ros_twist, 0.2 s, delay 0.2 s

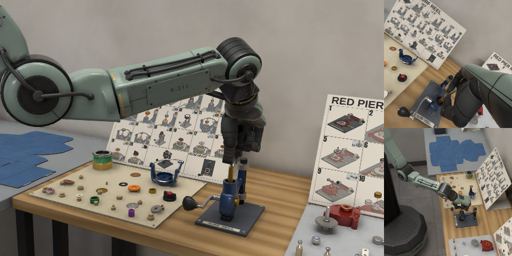R 704 156 137, -5 0 -100, 64 77 -3, 3, tips 22 40 129, 24 69 130, 8 54 78, -13 50 69. Base. Camera 360 -660 440, 28 93 -25, 96 -28 5

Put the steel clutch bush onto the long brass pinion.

twist: {linear: {x: 0.003, y: 0.001, z: -0.047}, angular: {x: 0.00, y: 0.00, z: 0.00}}
gripper: {position: 0.000}
thumb: {thumb_x: 0.000, thumb_y: 0.000, thumb_z: 0.000}
index: {index_x: 0.000, index_y: 0.000, index_z: 0.000}
middle: {middle_x: 0.000, middle_y: 0.000, middle_z: 0.000}
ring: {ring_x: 0.000, ring_y: 0.000, ring_z: 0.000}
cmd_vel: {linear: {x: 0.000, y: 0.000}, angular: {z: 0.00}}
